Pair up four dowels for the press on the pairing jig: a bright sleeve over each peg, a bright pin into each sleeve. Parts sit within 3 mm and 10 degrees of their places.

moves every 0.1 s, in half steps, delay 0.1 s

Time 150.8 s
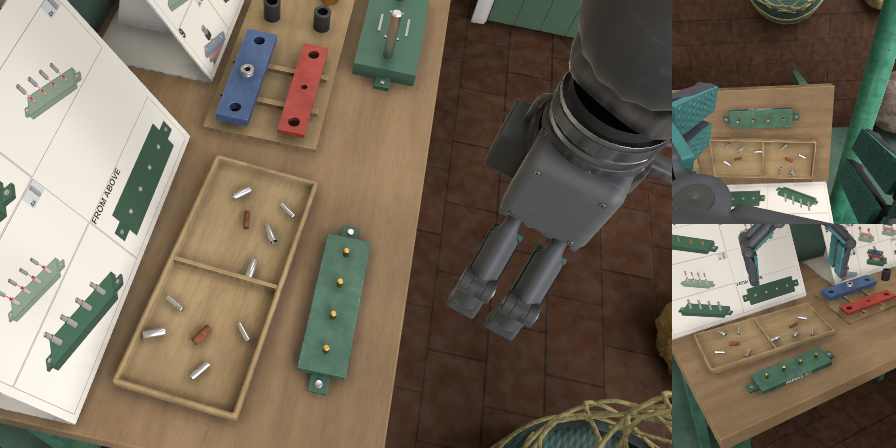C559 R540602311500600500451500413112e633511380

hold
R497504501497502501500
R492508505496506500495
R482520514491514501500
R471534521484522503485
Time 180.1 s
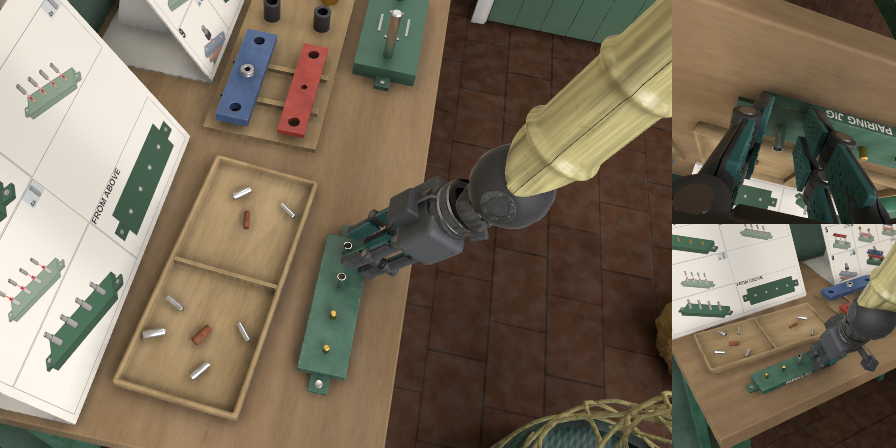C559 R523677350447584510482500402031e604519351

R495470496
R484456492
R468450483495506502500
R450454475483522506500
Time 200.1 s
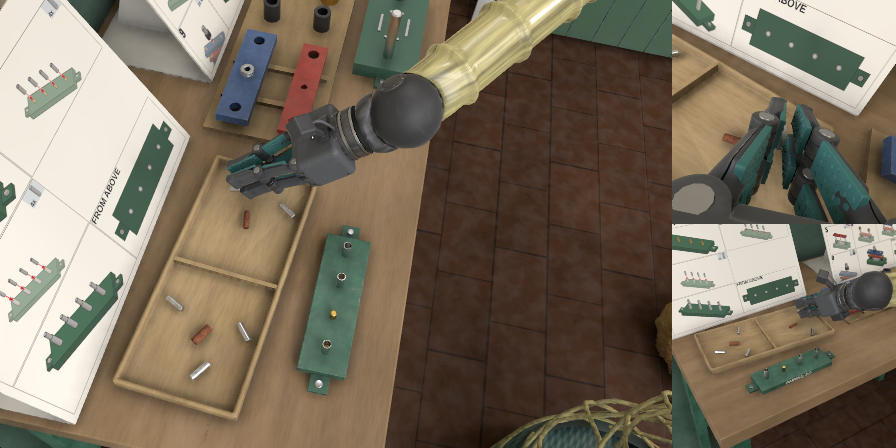C559 R483673372419559492491502600009e623616450

R527480450493502446500e453436465
R533486442493504440500e440438454
R536486434493504433500e428446443
R535488430495506430500
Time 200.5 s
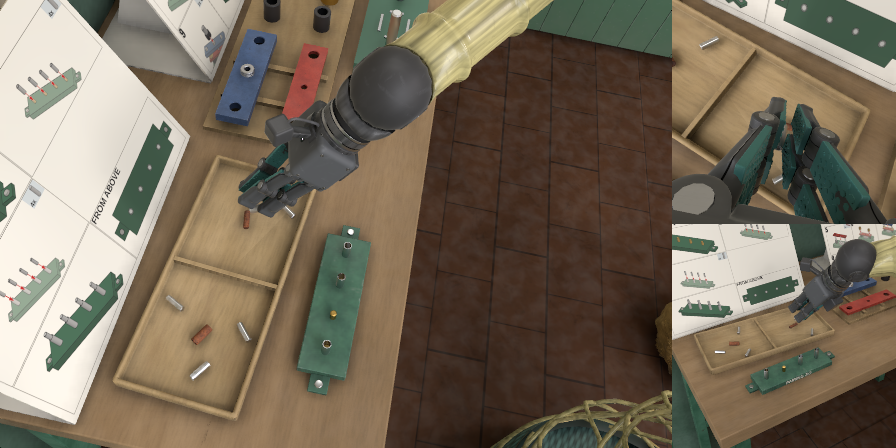C559 R490669360451587489497511599009e609599439

R535492430497506428500
R537496431499506429500
R534498432499508429500
R534502432501508430500
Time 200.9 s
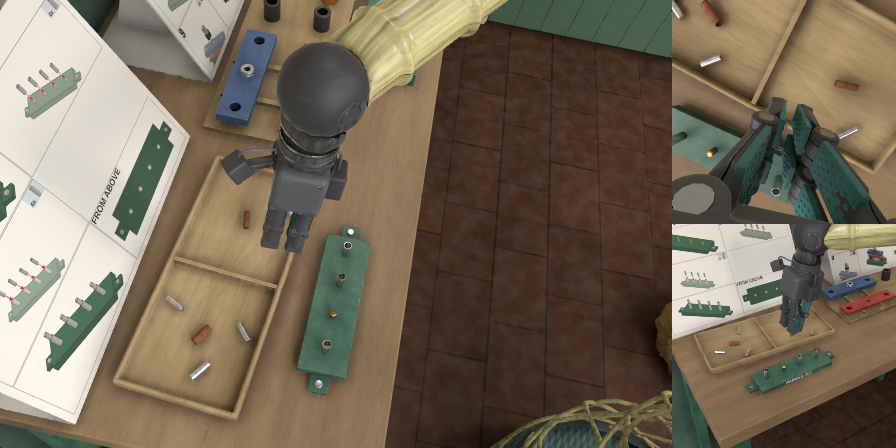C559 R497668347494599488506512599009e596594427

R534506434504506433500
R530510443506504440500
R524514454506504451500
R516516470503502469500
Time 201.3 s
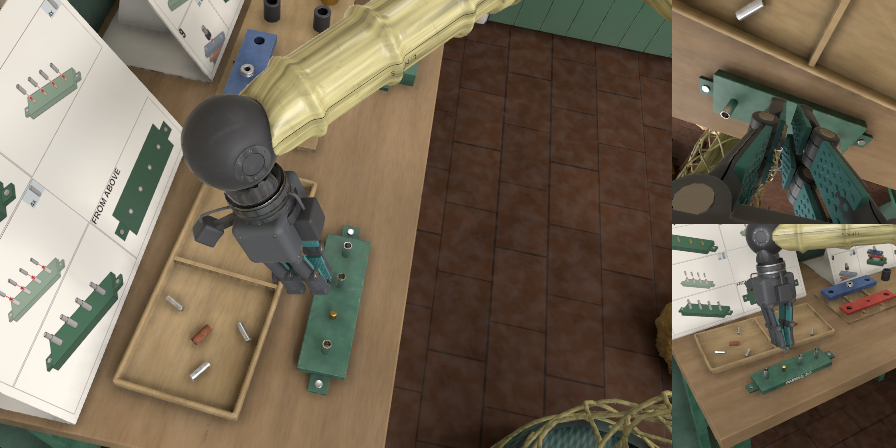C559 R504668334540591490515505599009e579597409

R510514485502500484500
R504508495
R501504498501500498500
R500500500
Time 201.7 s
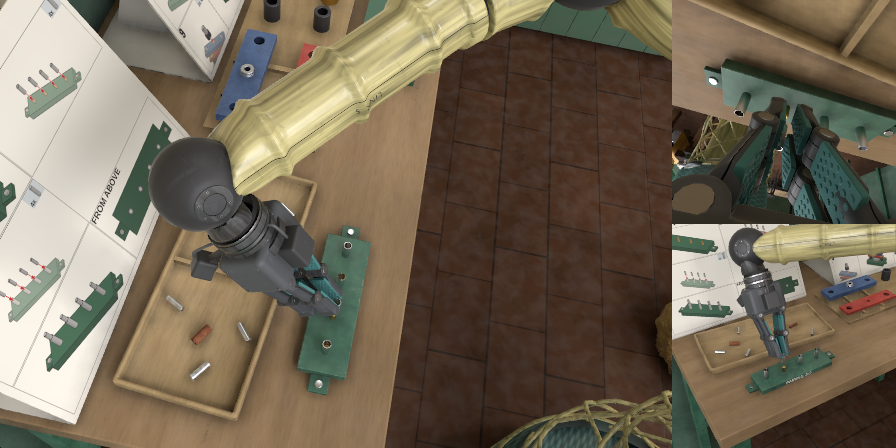C559 R506671330554584491517500599009e573601402

hold
hold
R500504500
R500508500
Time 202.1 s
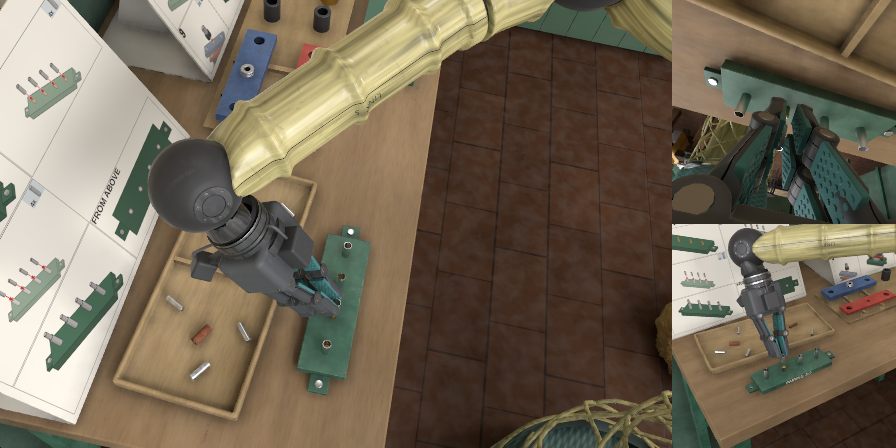C559 R506671330554584491517500599009e573601402

R500510500e499512502
R501508498
R501508498
R500510500
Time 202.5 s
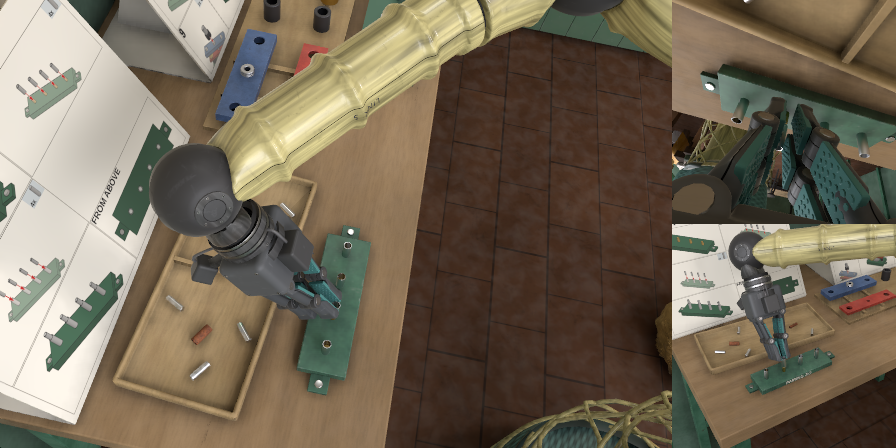C559 R506673329554584491517500599009e573603402

R500510500
R500510500
R500510500
R500510500
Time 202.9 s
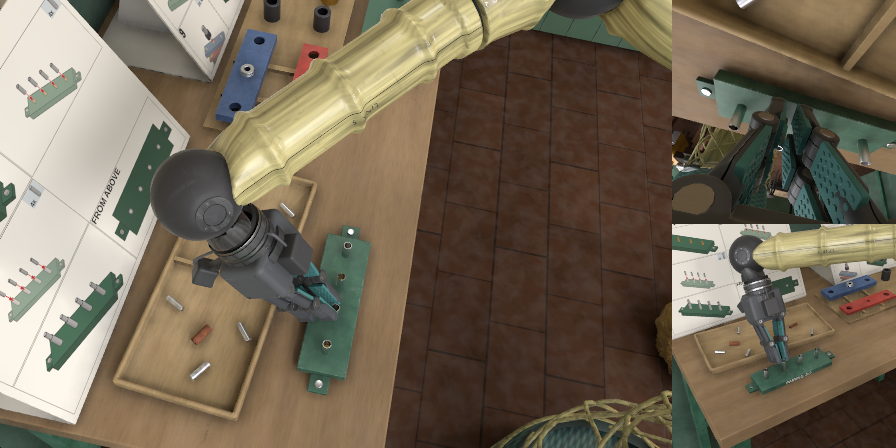C559 R506676330554584491517500599009e573604402

R500508500
R501508498
hold
hold
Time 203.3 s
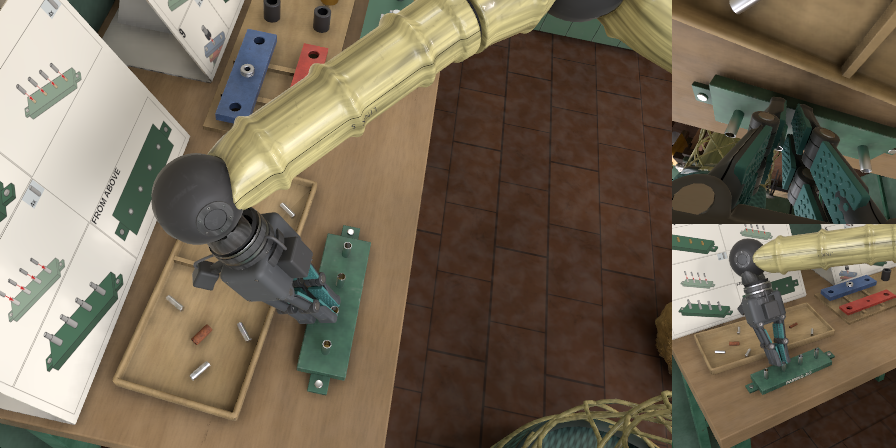C559 R506677330554584491516500599009e573604402

R501502498500502500521
hold
hold
hold
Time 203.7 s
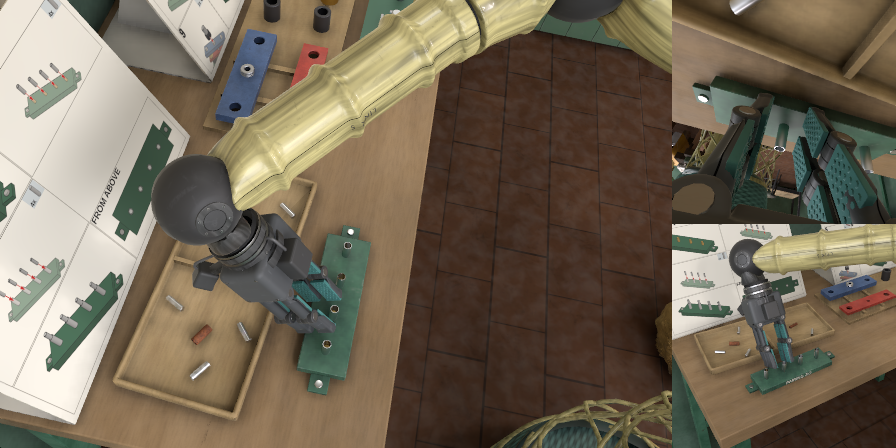C559 R506677329554584491517500599031e573605402

R500498500
R500488500
R498478499501500503500
R487474499508502512500
R475474499516504521500
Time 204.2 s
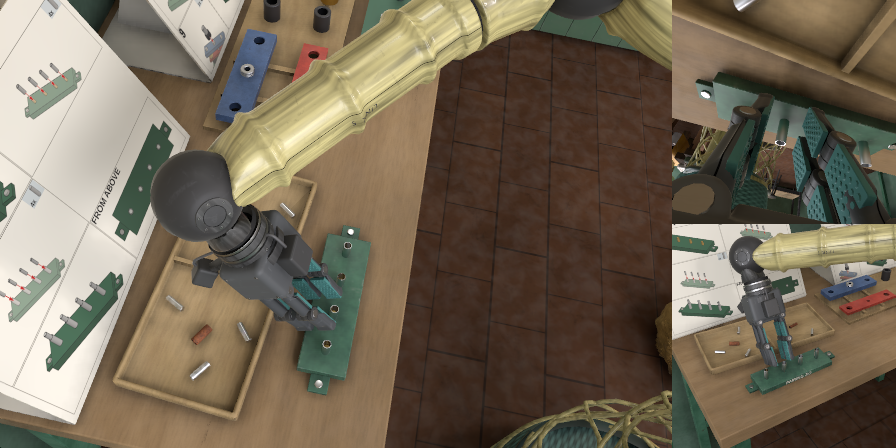C559 R506675329553584491517500598031e573603402

R460476498525506535500
R448482497532510546500
R441486499533512553500e508432479
R439490498532514557500e508438479
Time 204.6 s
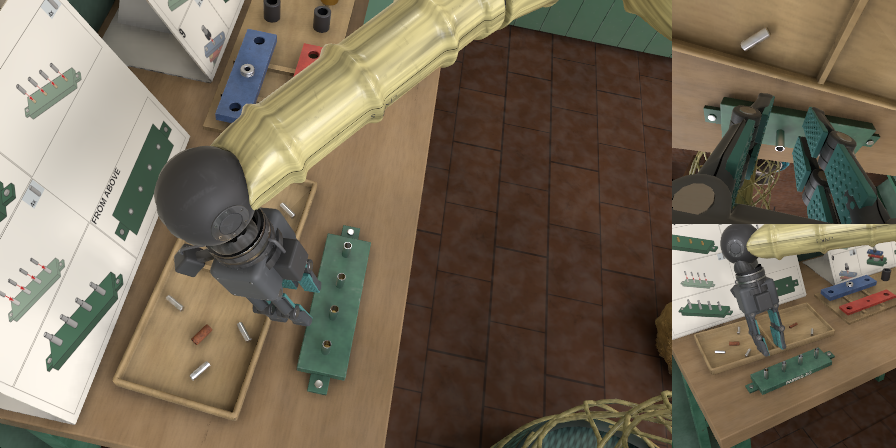C559 R498670329531595504524488596031e574591399

R438492500530514561500
R436494499529514564500
R437498497525512565500
R439502498523512564500
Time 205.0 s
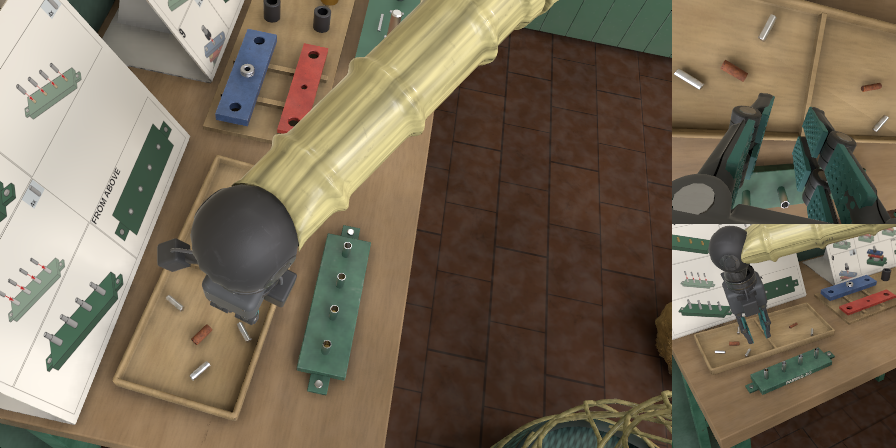C559 R484669330490596526541481589031e575578393

R439508503521510564500e493474463
R441510499517508562500
R449512500512506554500
R461514500509504544500
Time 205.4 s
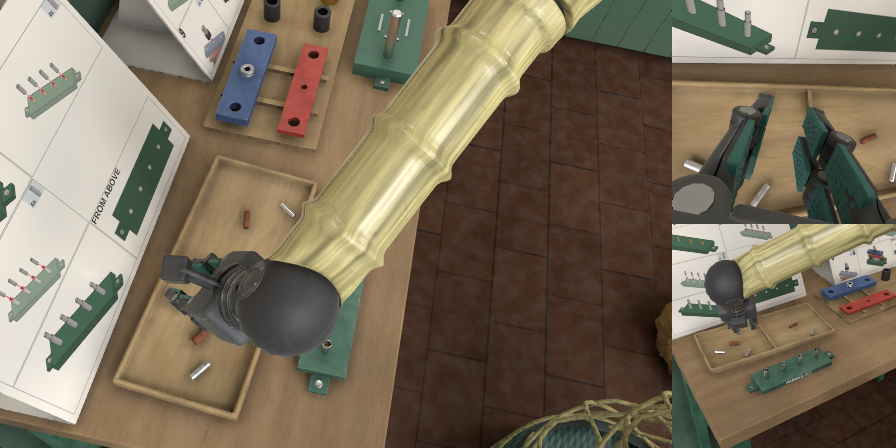C559 R471670329452577541555490583031e573572385

R476514502506502530500
R487514499503500516500
R496510500502500507500
hold
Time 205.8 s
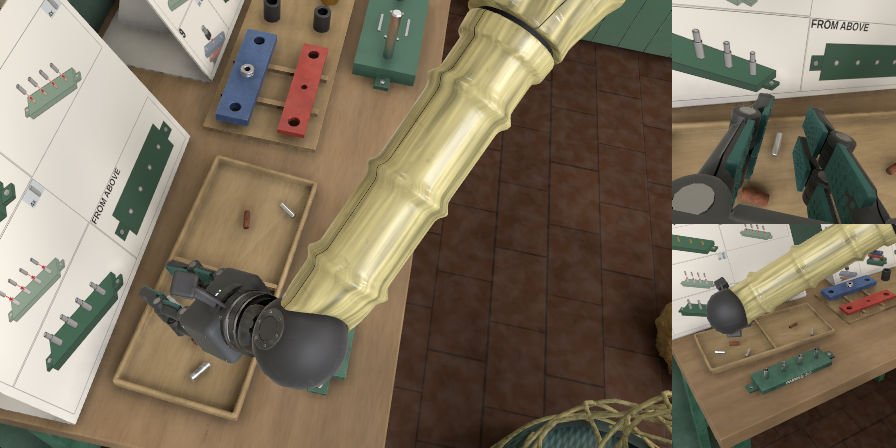C559 R465673329436562545558500582031e570574380

hold
hold
R498502499500502500490
R498506499500506500500
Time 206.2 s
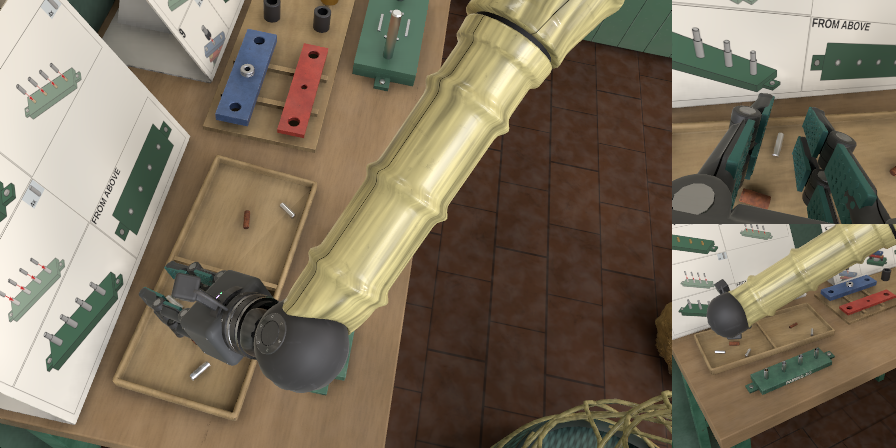C559 R465673329436561546558500582030e570574380

R498510499500506500500
R498512499
R500510500
R500508500
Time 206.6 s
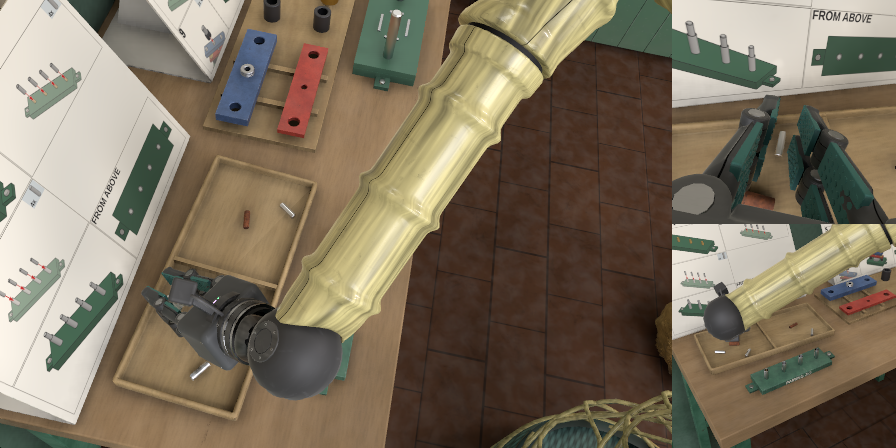C559 R464676329437562547560500580021e569576379

R500508500
R500510500
R500510500
R500510500
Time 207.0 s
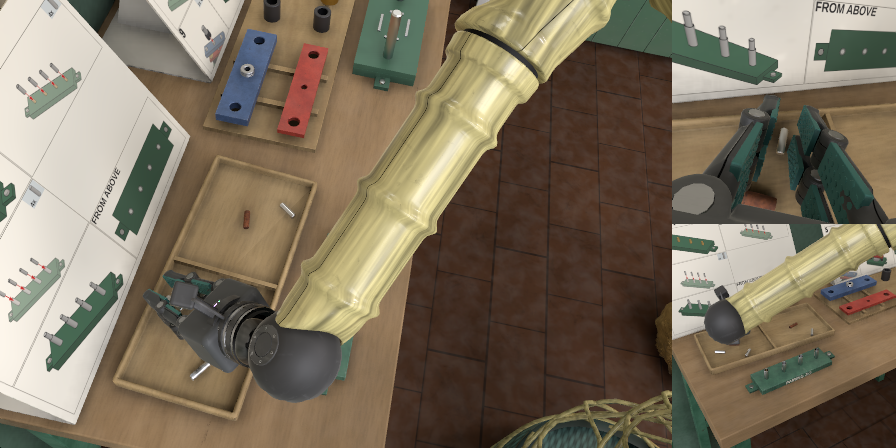C559 R464678329437561547560500580021e568577379

R500500500
hold
hold
hold
hold
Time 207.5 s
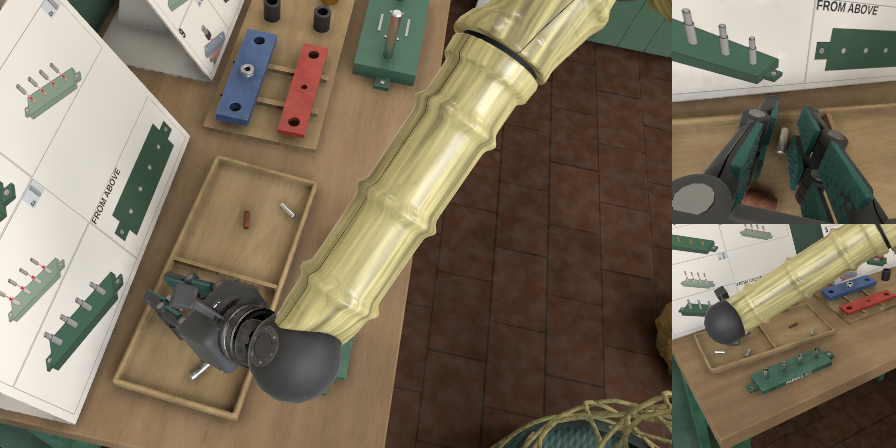C559 R464678329437561547560500580020e568578379

hold
R500500500500500500480
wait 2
R502500501
hold
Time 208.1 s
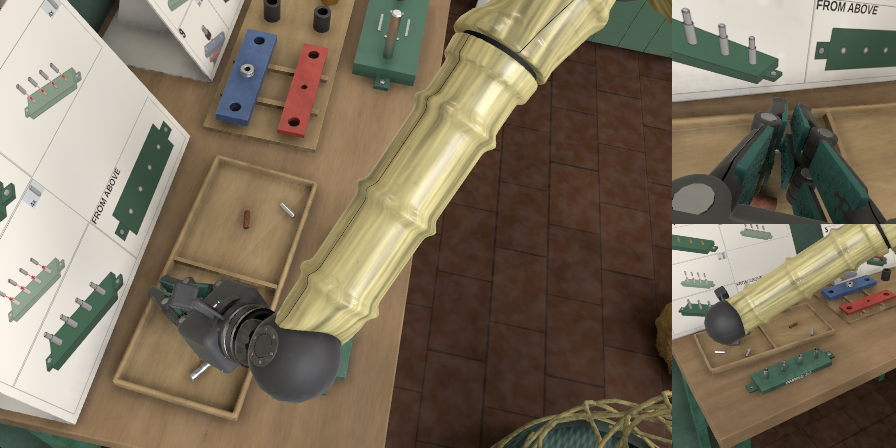C559 R464678329437561547560500580007e568578379

R500500500
hold
R500490500
R500478500
R510470497497500490500
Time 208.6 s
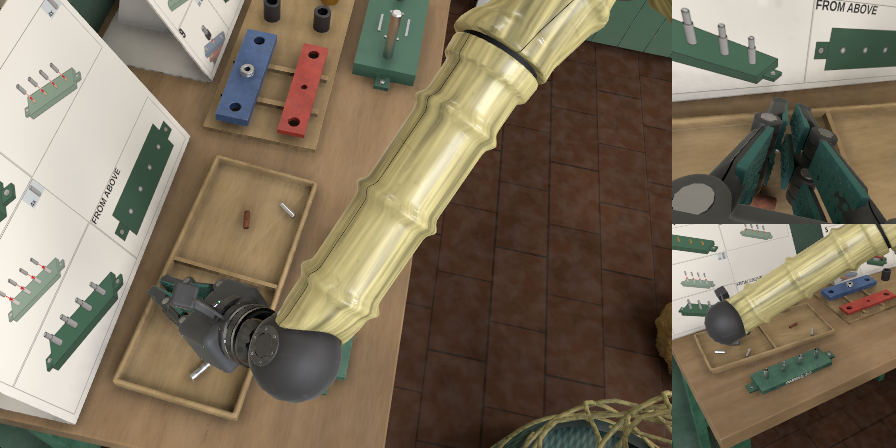C559 R464677330437561547560500580007e569576379

R522470493497500475500
R534472489492498459500
R546476485488494446500
R554478482483492438500
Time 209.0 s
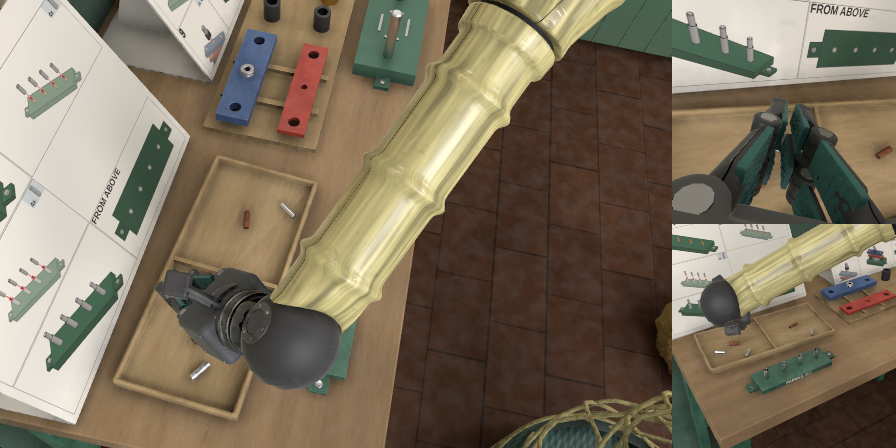C559 R468671328448573545559492580007e571573381

R558482481479490432500
R558488481477488431500
R558492483474488432500
R560494482470486433500
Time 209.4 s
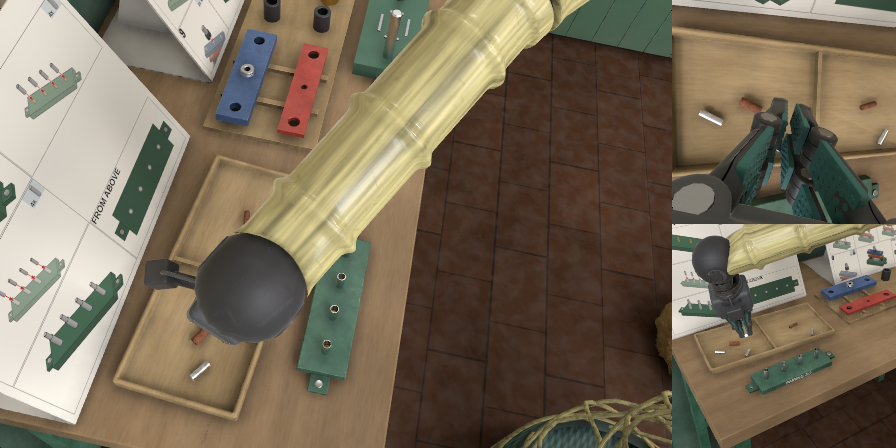C559 R482667324491595528543478587007e572578387

R560496482467486434500
R560500484464488437500e483580517
R559504486461488438500
R552510488464490448500
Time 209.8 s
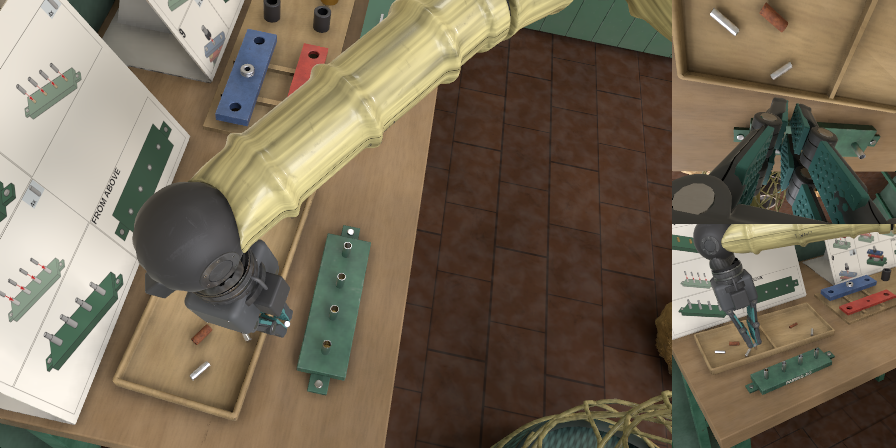C559 R494666321530595509527483595007e569589390

R543512488469492458500
R531514491479494471500
R517514496487498482500
R508510497495500492500
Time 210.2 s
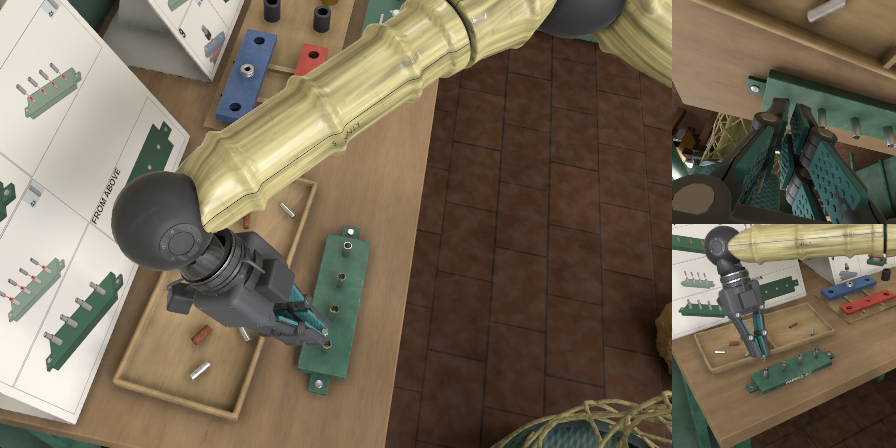C559 R503668319558581491518498598007e567603392

hold
hold
hold
R500502500
R501506503
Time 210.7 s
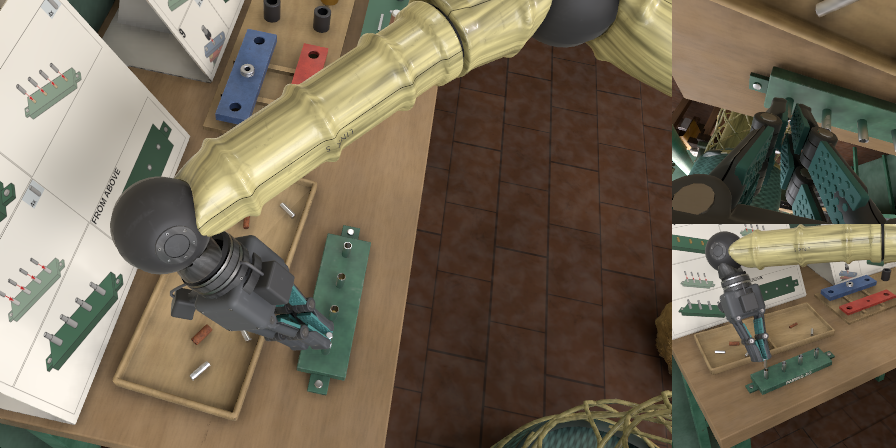C559 R504669318561579489517500598007e567605392

R501510503
R500510500
R498508499
R500506500
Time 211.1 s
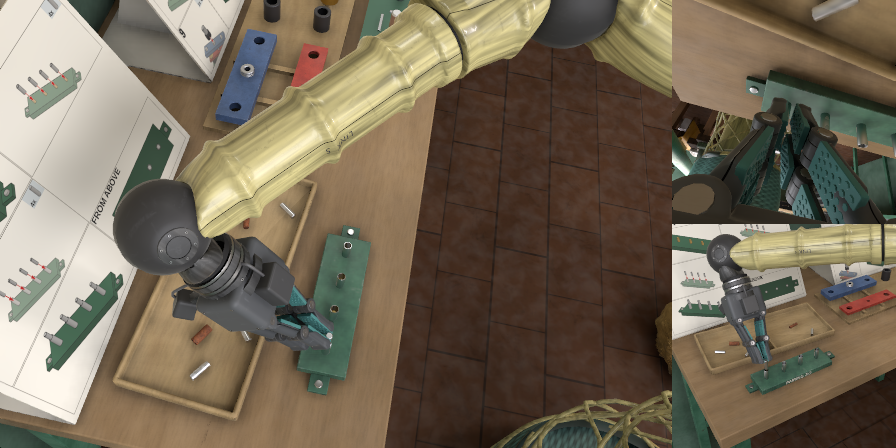C559 R504671319561579489518500598007e567606393

R500506500
R500506500
R501506498
R501508498
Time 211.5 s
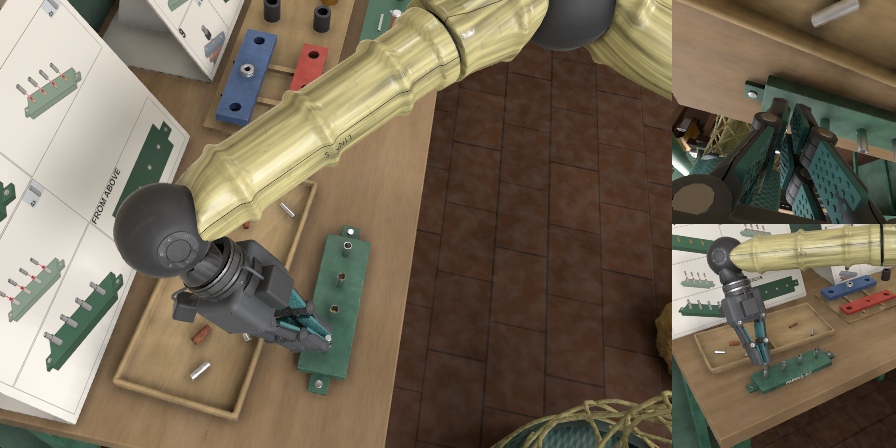C559 R504673319561579489518500598007e567607392

R500510500
R500510500
R500506500
hold
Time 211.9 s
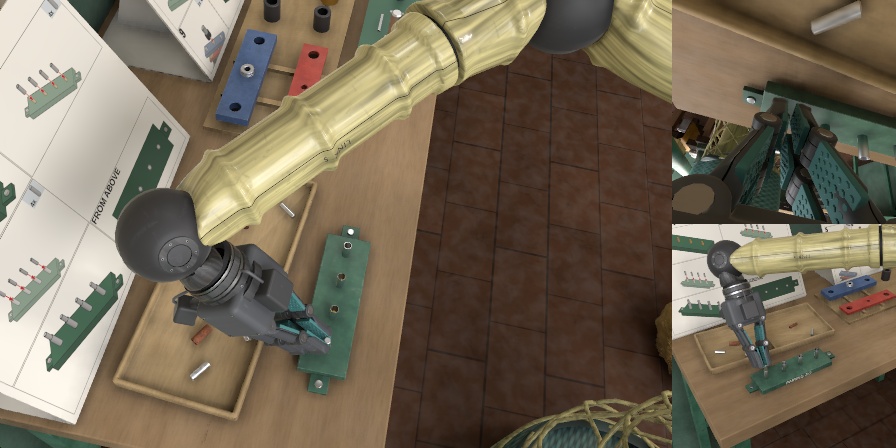C559 R504675319561579489517500598007e567607392

hold
R500502500500500500523
hold
hold
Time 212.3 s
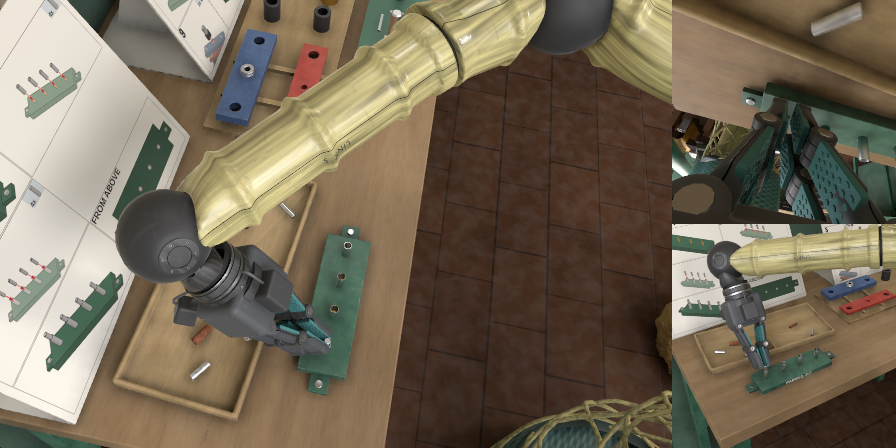C559 R504675319561579489517500598008e566608392

hold
R502494501
R502484501
R498476499497498503500
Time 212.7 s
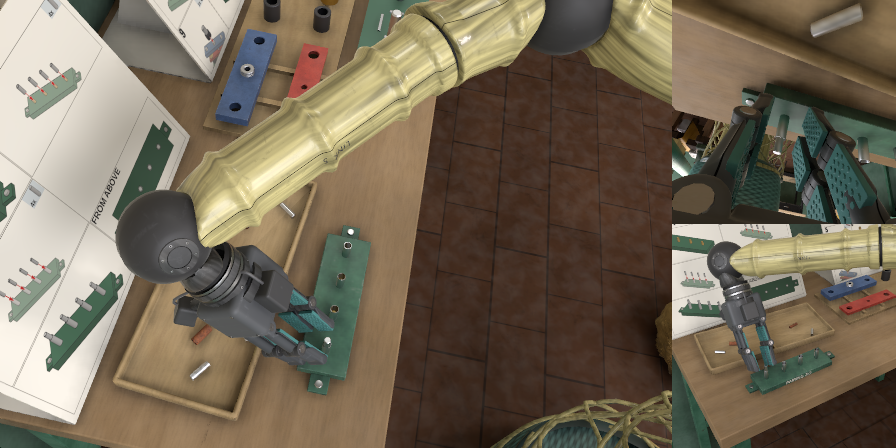C559 R504674319561579489517500598030e567607392

R489474496486494514500
R479478494475490527500
R471482493465484540500
R464486493459480553500
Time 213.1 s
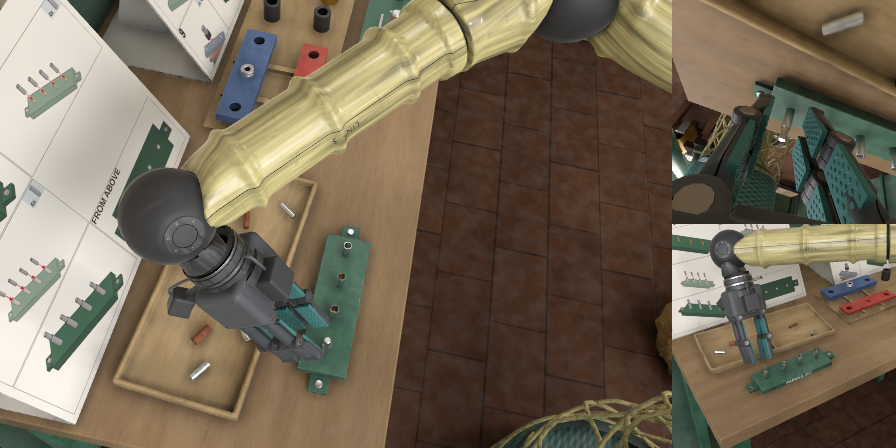C559 R501670318553583484513511599030e569606396

R459490491460476562500
R459496491462474567500e545540573
R457498488467474571500e548550572
R457500490472474573500
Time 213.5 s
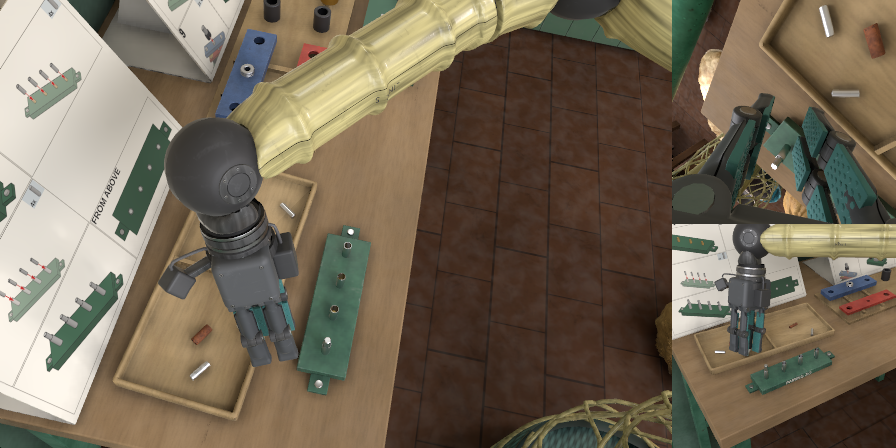C559 R492668316514591462479540589030e580613414

R457502488479476573500
R460506487482478575500
R460510487488478577500
R461512490493482574500
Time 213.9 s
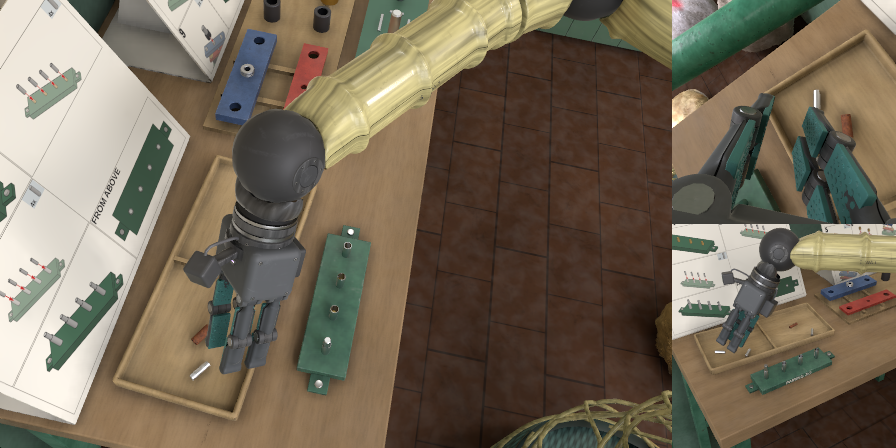C559 R484668313479584450447534578030e586621422

R466514489497486563500
R474516490500492551500
R486516492501496532500e514536509
R495514496500498517500e509528505
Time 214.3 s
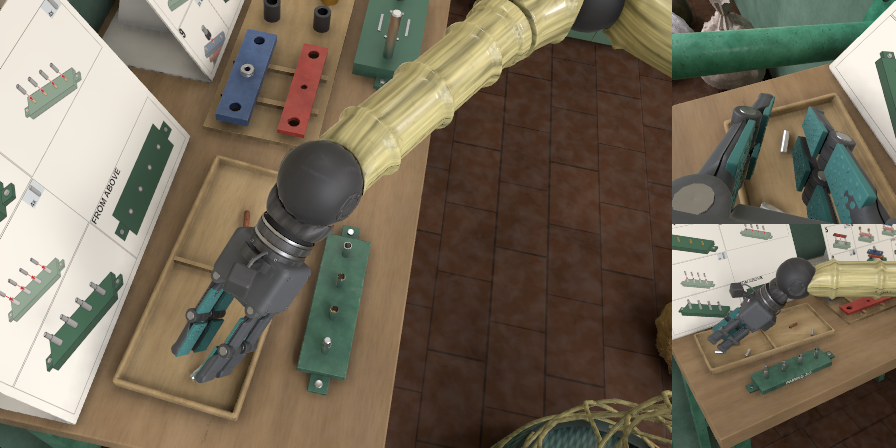C559 R476672311448564444429504570030e592632428

R496508499
R499504497
hold
hold
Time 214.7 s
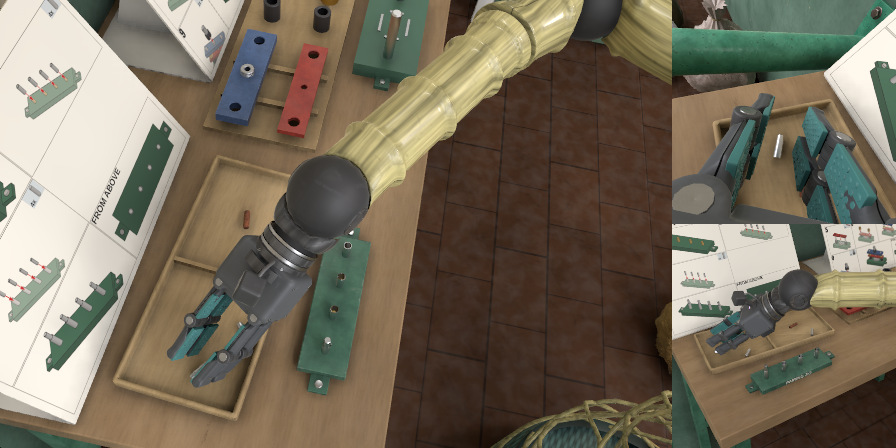C559 R475673311445562443428501570030e593634428

R500500500500498500491
R499504502500496500500
R499506502499496502500
R500510500501496503500
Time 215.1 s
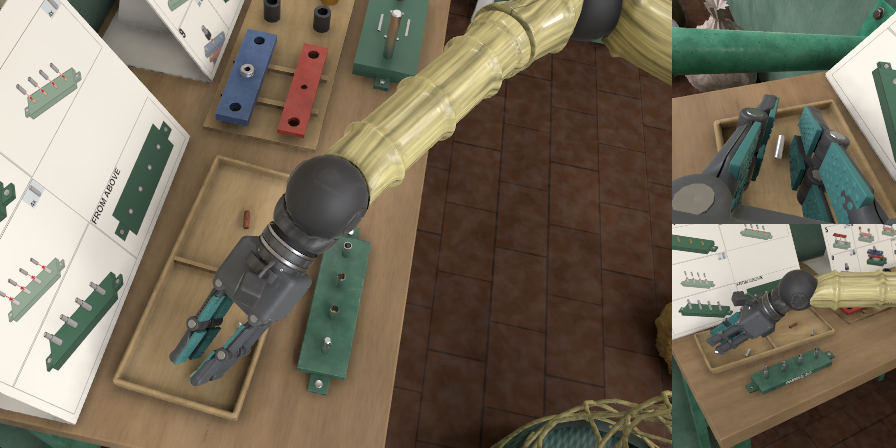C559 R475673311446562443427501569021e593634428

R500510500
R500510500
R500512500
R500512500
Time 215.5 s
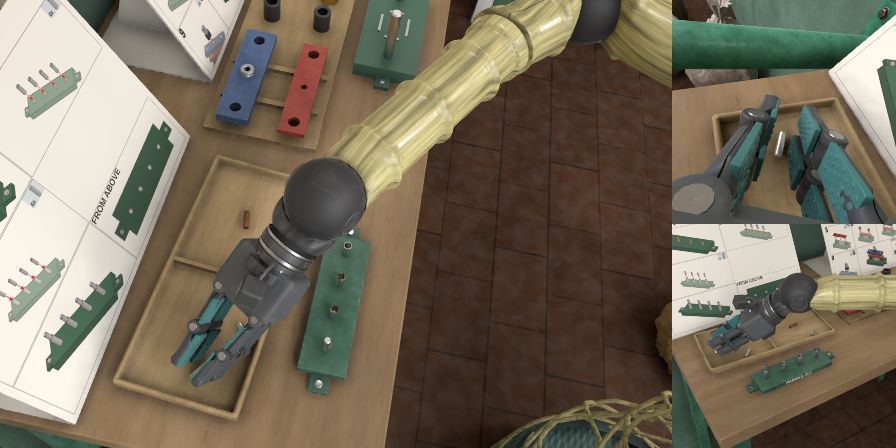C559 R475676311446561442426500567021e593636428

R500512500
R500512500
R500510500
R500500500
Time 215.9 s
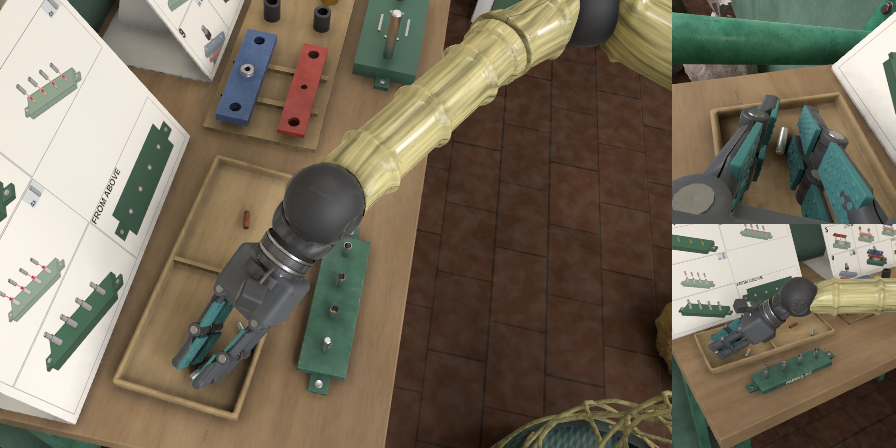C559 R475678311446561442426500567021e593637428

hold
hold
hold
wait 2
R501500498500500500479
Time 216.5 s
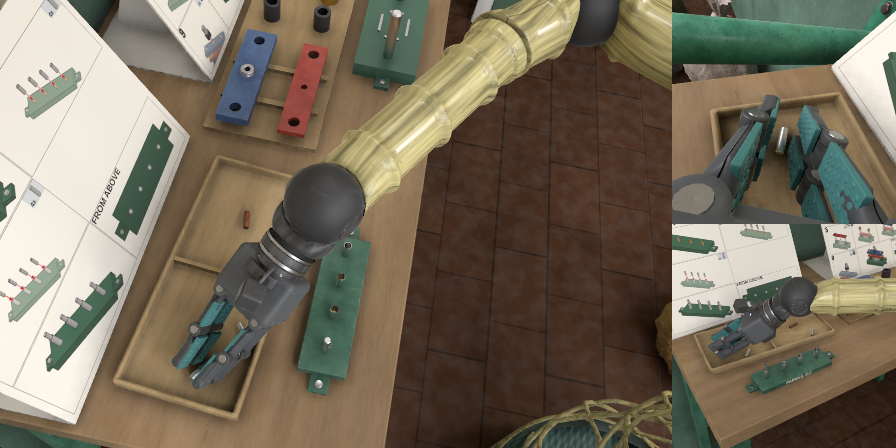C559 R475678311446561442426500568021e593637428

hold
hold
hold
hold
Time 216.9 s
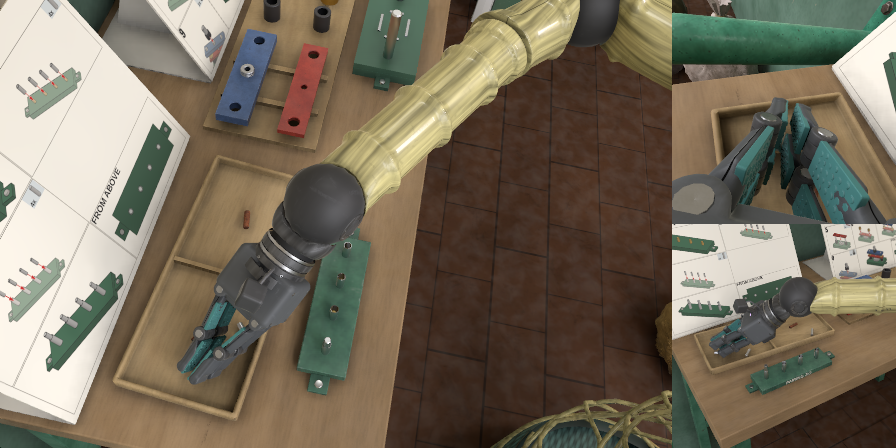C559 R475678311446561442426500568007e593637428

hold
R500498500
R500486500
R502474501500502496500
R511470506499504480500
R521470512498506465500
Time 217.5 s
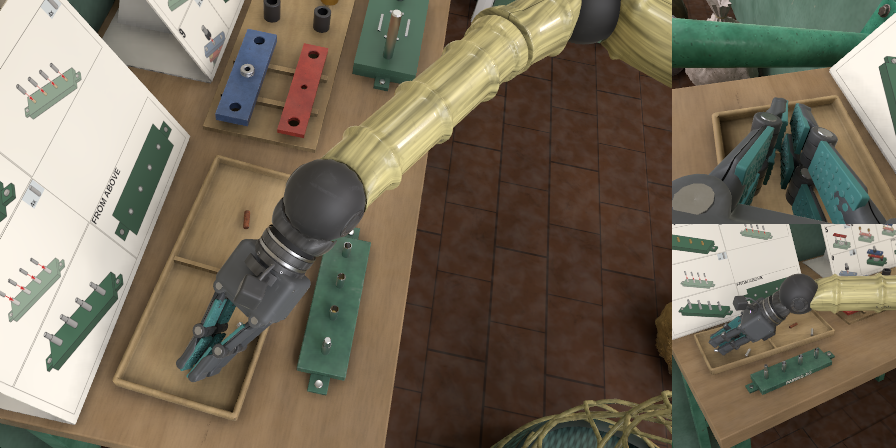C559 R476675311447562442427501568007e593635428

R531474520499510446500
R538478523502514432500
R542482524507516426500
R544484525512520423500
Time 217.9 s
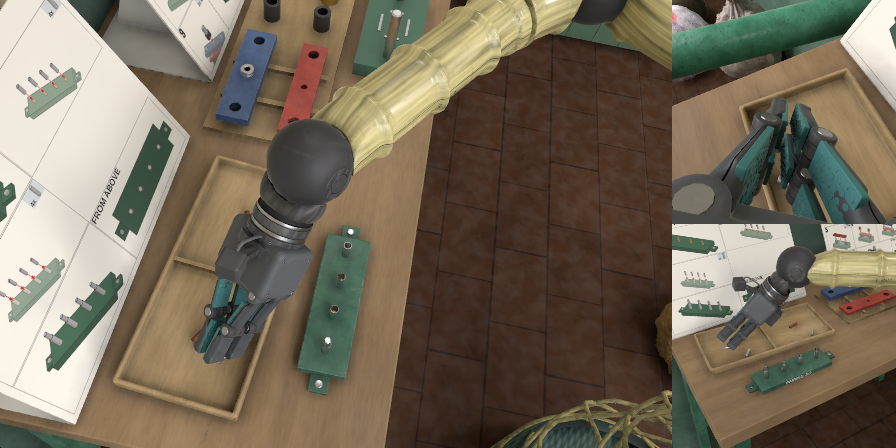C559 R482670315468577445438527573007e591625427

R546486526518524424500
R546488526524524426500e459448450
R544492525529526430500
R546498526535526430500
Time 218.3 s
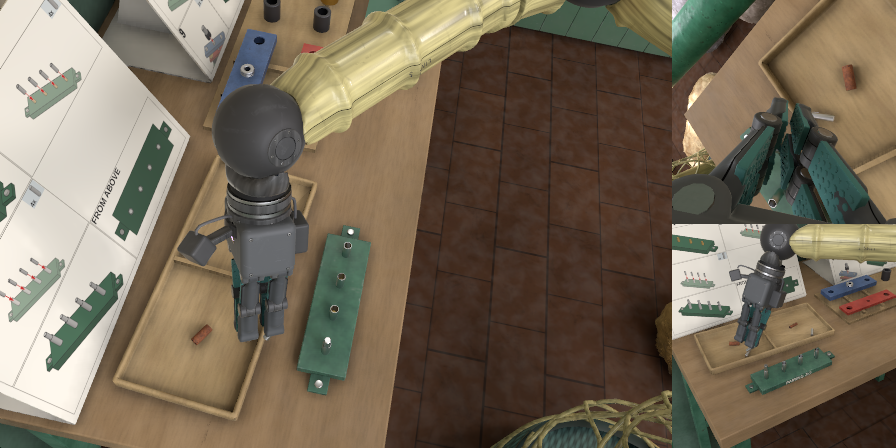C559 R492667321507590457471543586007e584613419

R546498526540526434500
R543502523542524439500
R537506521541520449500
R530510518536514460500
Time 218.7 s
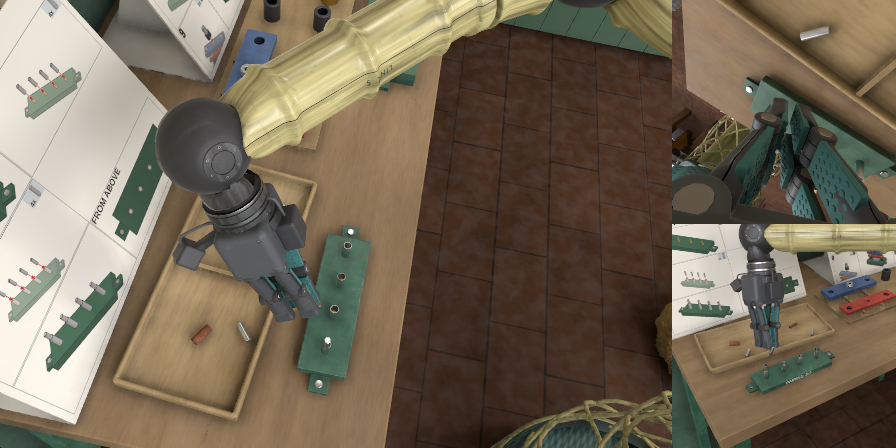C559 R502667327548585479510519598007e574603404

R521512512525508473500
R511512504514504486500
R506508502507502494500
hold
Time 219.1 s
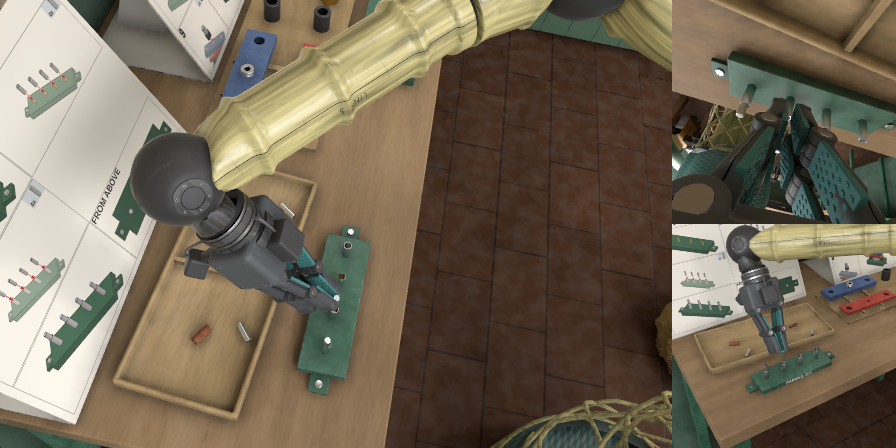C559 R506669330560579489517501599007e572602400

hold
hold
R498502499
R498506499
R498510499
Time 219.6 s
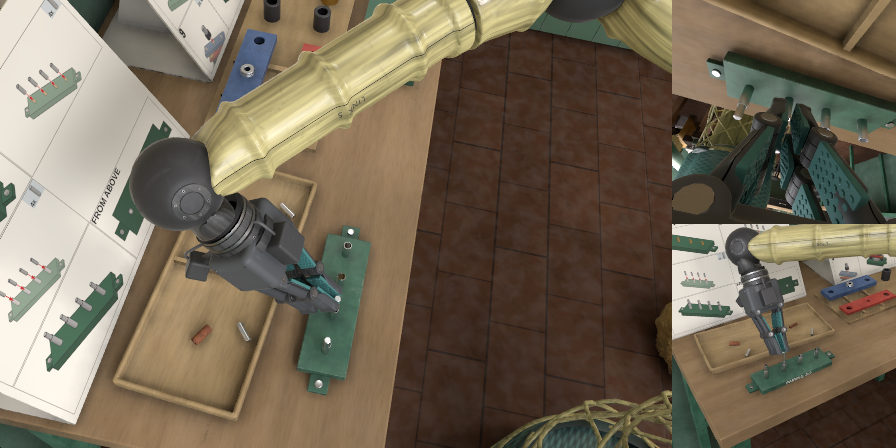C559 R506669330561579489517500599007e571602399

R498510499
R500508500
R500506500
R500506500
